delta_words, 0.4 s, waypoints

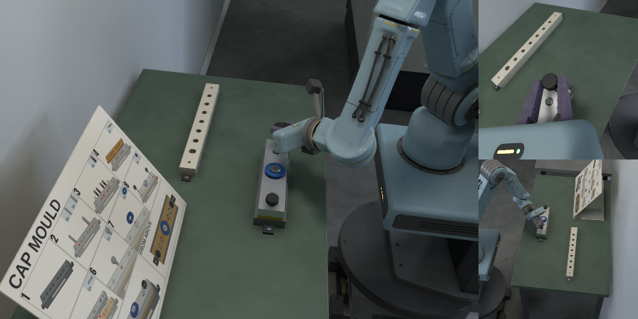R 134 623 823, -50 42 75, 83 0 56, 24. Camera 724, 3 66 75, 100 -5 0

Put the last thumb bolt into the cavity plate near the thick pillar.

R right 1 down 24 close 24
